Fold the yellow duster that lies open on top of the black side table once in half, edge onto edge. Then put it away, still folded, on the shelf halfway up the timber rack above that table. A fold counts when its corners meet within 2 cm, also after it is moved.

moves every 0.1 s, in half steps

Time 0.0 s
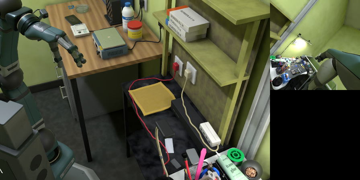C541 R451614416541588475570452446096t515488623i521606624m504606625e376663462

Rt500501500i500499500m500499500
R510506502501496502500t500512501i500488501m500488500
R526514507501492502500t500512501i500486501
R550526511504486505500t500514501i500487500m500488500
R569538518505480506500t500512500i500488500m500488500
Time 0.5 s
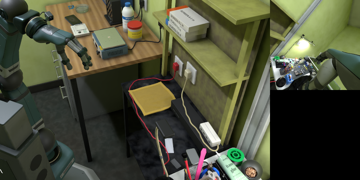C541 R458617418541589480575455451073t515503625i521590625m504593625e376663461

R586548525505478509500t500512500i500488500m500488500
R590552534505476509500t500512500i500488500m500488500
R593554540505476509500t500511500i500488500m500488500
R591556547505476509500t500510500i500490500m500488500
R587556555504476507500t500509500i500495500m500495500
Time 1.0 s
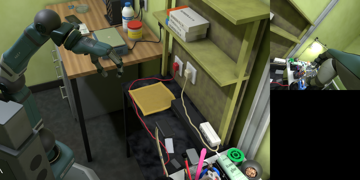C541 R481632427536593492587464467038t515520625i521571625m504573625e380662456

R585556559504476507500t500503500i500497500m500495500
R581558563502478509500t500503500
R576560567503478510500t500502499i500497499
R570560572502478509500t501509498i500493499m500497499
R568560576502480509500t500501500i500500501m500499500
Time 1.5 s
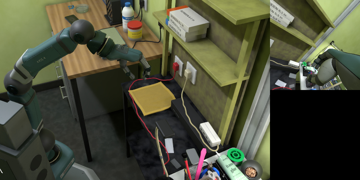C541 R501648444528596500595472485025t516527623i521566625m504569625e388661453

R563560580502480509500i500502501
R560562583502480509500
R554562585501480507500
R550562586501480507500
R545564590502482509500
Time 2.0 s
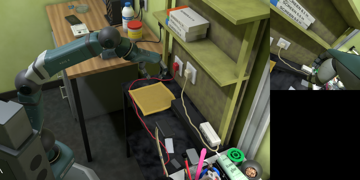C541 R515664465520598505598480502029t515525624i521569626m504569625e398661453

R541564591500482510500
R537564592499482508500
R531564594499482508500
R526564595501482507500
R522566596499482508500
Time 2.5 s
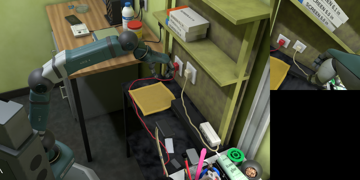C541 R524681488511599506598488518029t515525624i521569626m504569625e408663456

R516566595499482508500
R512566596498484507500
R508564597498484507500
R505566597498484507500
R502568594498484507500
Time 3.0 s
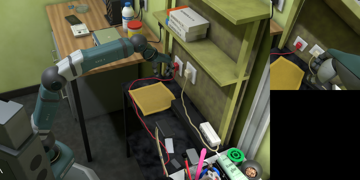C541 R526699513502600505594496533029t515525624i521569626m504569625e418666463

R501570592498484507500
R511578582498488504500
R527588564500492503500
R539592548500496503500
R545594536
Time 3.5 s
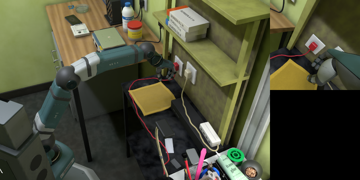C541 R533721530498600503591501541029t515525624i521569626m504569625e429673472

R542586525
R534574516
R523556509
R515540506
R508522504
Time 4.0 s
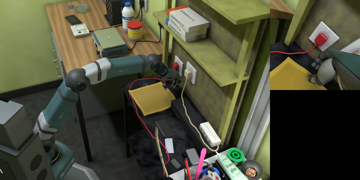C541 R540737534498600503591500541029t515525624i521569626m504569625e437679476

hold
hold
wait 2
R499498498
R499498498502502499500
R499498498
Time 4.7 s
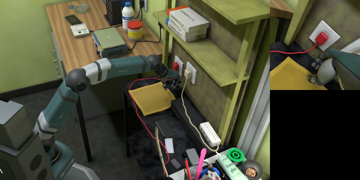C541 R540738533499600504591500540029t515525624i521569626m504569625e437679476

hold
hold
R500500500500502503500
hold
hold
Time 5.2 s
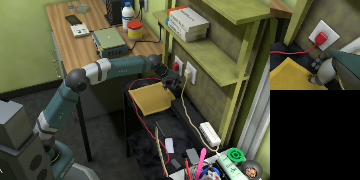C541 R540738533498600504592501539029t515525624i521569626m504569625e437679476

hold
hold
hold
R500500500502500499500
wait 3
R501500502500498500500
hold
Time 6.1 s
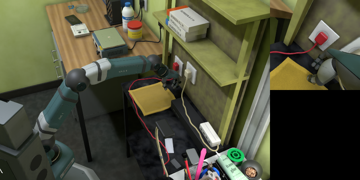C541 R540738533498600504592500540029t515525624i521569626m504569625e437679476

hold
hold
R499502498
R496504495498498501500
R495506494
R495508494
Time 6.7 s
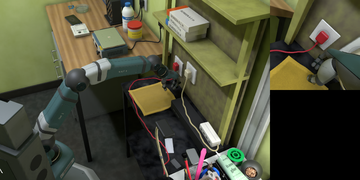C541 R539738533498600503591501540029t515525624i521569626m504569625e437679476

R495508494
R496508493499500498500
R496508493
R496510495
R497510497
